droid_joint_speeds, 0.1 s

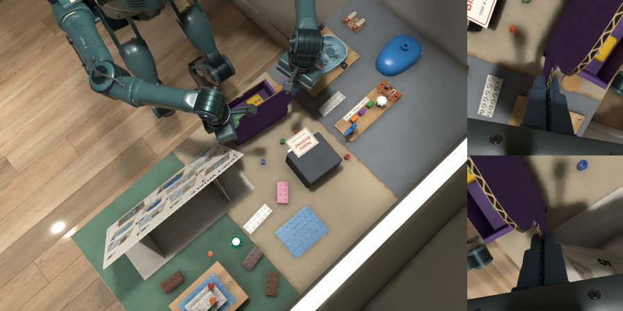R joints 93 6 -71 46 -97 99 -36, 604 -43 149, 4 13 -99, 97 -23 1, 2. L joints 94 27 -78 61 -89 97 -38, 597 178 146, 5 -13 -99, -95 -30 -1, 2. Torso joints 259. Base. Camera 952 -179 1190, -26 10 -96, 53 84 -5

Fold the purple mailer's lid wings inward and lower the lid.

[-0.05, 0.17, -0.01, 0.45, -0.07, -0.05, 0.88, 0.97, -0.01, 0.13, 0.00, 0.34, -0.07, -0.08, 0.82, 0.97, 0.000, 0.000, 0.000, 0.00]
